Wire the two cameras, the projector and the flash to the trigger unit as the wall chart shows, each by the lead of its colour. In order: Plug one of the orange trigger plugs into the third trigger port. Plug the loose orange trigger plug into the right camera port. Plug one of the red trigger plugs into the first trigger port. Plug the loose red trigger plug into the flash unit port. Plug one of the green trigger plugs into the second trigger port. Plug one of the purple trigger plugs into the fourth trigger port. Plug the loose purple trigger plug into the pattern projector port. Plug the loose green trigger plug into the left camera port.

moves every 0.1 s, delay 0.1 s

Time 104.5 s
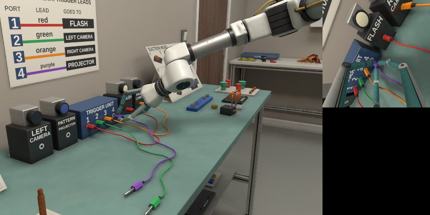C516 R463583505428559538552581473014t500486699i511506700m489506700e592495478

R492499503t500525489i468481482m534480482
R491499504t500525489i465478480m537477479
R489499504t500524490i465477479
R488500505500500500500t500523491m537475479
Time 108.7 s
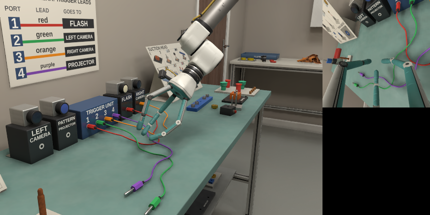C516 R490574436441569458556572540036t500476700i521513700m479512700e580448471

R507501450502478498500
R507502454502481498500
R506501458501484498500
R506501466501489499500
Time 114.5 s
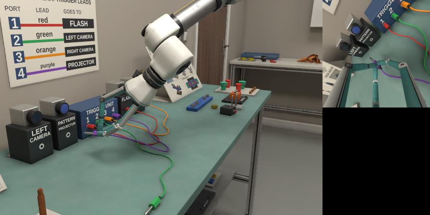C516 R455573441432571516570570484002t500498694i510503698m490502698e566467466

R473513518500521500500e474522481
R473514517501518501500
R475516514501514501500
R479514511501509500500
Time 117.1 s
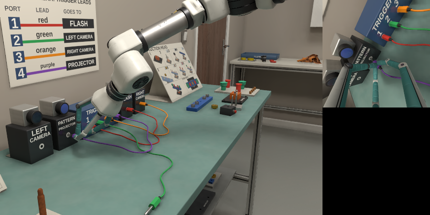C516 R437581453438571533563570467002t500498694i510503698m490502698e553480455

R495499502
R494498503
R493498503i474488487m526488487
R493498503
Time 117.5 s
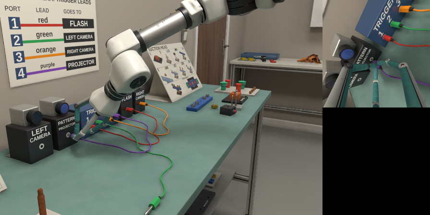C516 R436581454438571533563570467002t500499694i510503698m490503698e552480454

hold
hold
hold
hold
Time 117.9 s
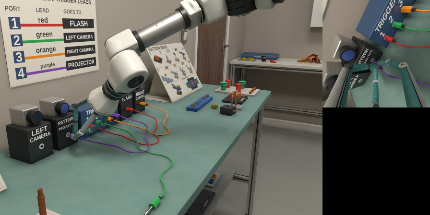C516 R435581455438571533563570467002t500499693i510504698m490503698e552481453

Rt500508497i475488488m525488488
R501499499501500501500t500502500i482492492m519492492
R503502498503500504500t500492504i495499498m505499498
R504505498505500508500t500485505i504505501m496505501
R505507497506501511500t500484505i505506502m495506502
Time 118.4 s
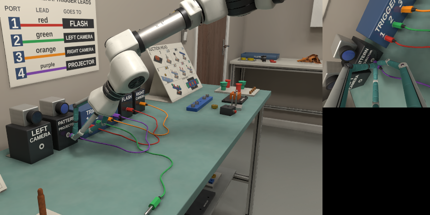C516 R435582455436569534561572468005t500495696i510503698m490503698e552481454

R505507496506501511500i506507503m495507502
R503505496505501508500t500498501m497506501
Ri501500500m499501500
Rm501499500
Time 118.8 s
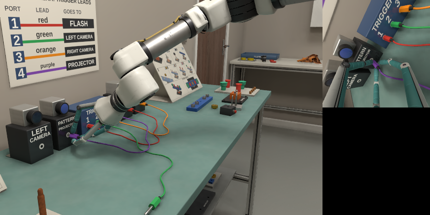C516 R436583455429560538553580472024t500482700i516510700m484510700e553486455

hold
R500499499i499500500
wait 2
Rt500503500i497498500m503498500
R500498498500499500500t500506500i495497500m505497500
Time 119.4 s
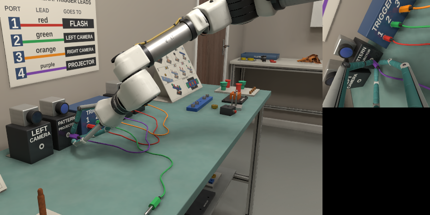C516 R436583455429559539552581472021t500483700i515509700m485509700e553486454

Rt500506500i495497500m505497500
Rt500500499i495497500m505497500
R498499500t500511495i487492494m514491494
R495499502t500523490i474485486m527484486
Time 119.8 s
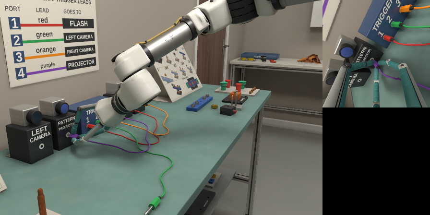C516 R436583454429559538552581473012t500487699i510506700m490506700e554486455

R493499503t500526489i469482482m532482482e495500495
R492499504t500520493i472484486m528483485
R490499505t500521492i469480483m531480482
R488500506t500523491i466478480m535477479
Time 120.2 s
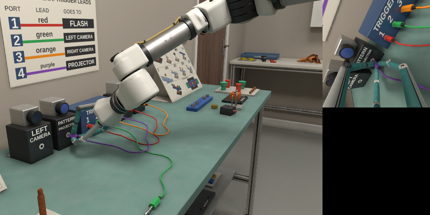C516 R434583455429559538552581473009t500491697i509508699m491508699e553486454

R487500507t500524491i464476479m537476478
R486500507t500525490i465477480m535477479
hold
hold
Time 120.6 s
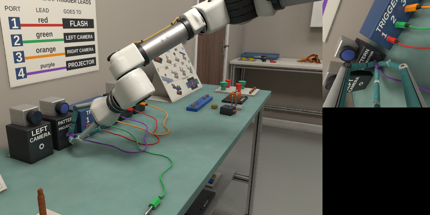C516 R432583456429559538552581473009t500492696i509508699m491508699e551486452

hold
R496501501
R499501500
R501501499
R502500498
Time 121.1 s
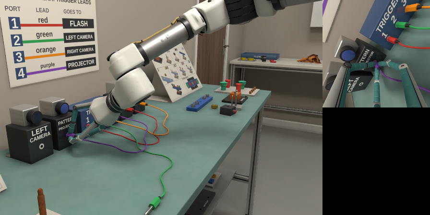C516 R432583456429559538552581473009t500492696i509508699m491508699e551486452

R502500498
hold
hold
hold
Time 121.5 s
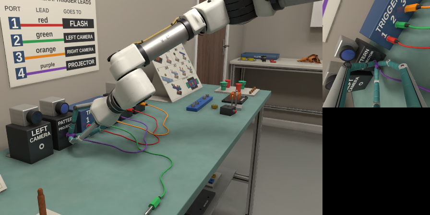C516 R432583456428558538552581473009t500491697i509507699m491507699e552486453

R500500499t500521492i471483485m529483485
R499500500t500508497i489493495m512493495
Rt500499500i501500500m499500500
R500499499t500499500i501500500m499500500
R507496495t500499500i501501500m499501500
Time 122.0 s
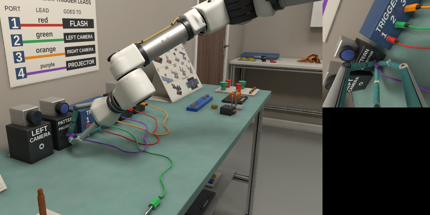C516 R432583456429559538552581473013t500489697i511508700m489508700e552486453

R516492491500499500500t500498500i501501500m499501500e507490509
R528484485500494500500t500495500i505503499m495503499e519479521
R537476481500488499500t500489501i510505499m490505499e528470529
R540475480499483498500t500491502i508504500m492503500e534467532
